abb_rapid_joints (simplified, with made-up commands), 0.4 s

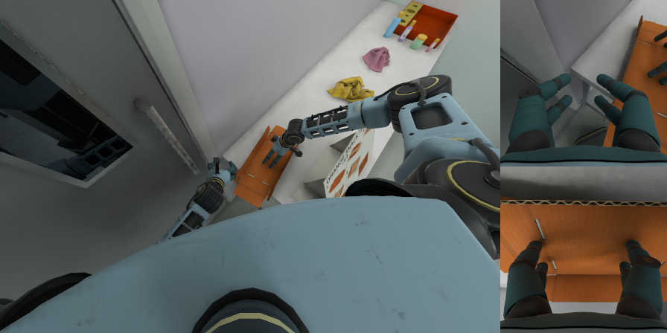R joints 71 50 -122 92 66 -30 -76, 438 -237 18, 20 18 -96, -69 72 0, 112, tips 19 -66 131, 19 67 131, -19 66 131, -19 -66 131. L joints -5 18 -50 106 -24 -47 133, 408 3 82, 71 -29 -64, -38 -93 0, 35, tips 19 26 131, 19 -26 131, -19 -25 131, -19 25 131. Torso joints 841. Base. Head -17 66. Camera 106 -17 718, 39 -12 -91, -30 -95 0
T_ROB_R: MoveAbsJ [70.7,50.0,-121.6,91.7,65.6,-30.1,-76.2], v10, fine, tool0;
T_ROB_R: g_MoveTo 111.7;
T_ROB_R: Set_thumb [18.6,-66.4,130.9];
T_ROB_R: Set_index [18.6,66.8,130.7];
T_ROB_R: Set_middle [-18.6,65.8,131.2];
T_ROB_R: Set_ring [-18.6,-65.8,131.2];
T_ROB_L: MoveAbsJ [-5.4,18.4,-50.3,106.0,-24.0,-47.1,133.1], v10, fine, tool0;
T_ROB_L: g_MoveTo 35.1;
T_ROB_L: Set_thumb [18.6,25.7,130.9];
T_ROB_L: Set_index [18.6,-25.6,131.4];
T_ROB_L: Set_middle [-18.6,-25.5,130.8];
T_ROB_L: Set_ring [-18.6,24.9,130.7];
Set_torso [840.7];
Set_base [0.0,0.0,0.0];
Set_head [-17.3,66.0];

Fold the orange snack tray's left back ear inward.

T_ROB_R: MoveAbsJ [69.6,49.3,-121.7,90.5,62.3,-29.1,-74.3], v20, fine, tool0;
T_ROB_R: g_MoveTo 102.0;
T_ROB_R: Set_thumb [18.3,-62.9,132.4];
T_ROB_R: Set_index [18.6,42.4,136.7];
T_ROB_R: Set_middle [-18.6,65.7,131.2];
T_ROB_R: Set_ring [-18.6,-65.7,131.2];
T_ROB_L: MoveAbsJ [-6.3,15.6,-49.9,98.2,-28.2,-41.1,135.6], v80, fine, tool0;
T_ROB_L: g_MoveTo 35.2;
T_ROB_L: Set_thumb [18.6,25.3,131.1];
T_ROB_L: Set_index [18.6,-25.9,131.5];
T_ROB_L: Set_middle [-18.6,-24.8,130.6];
T_ROB_L: Set_ring [-18.6,25.1,130.7];
Set_base [0.1,0.0,0.0];
Set_head [-17.2,65.8];
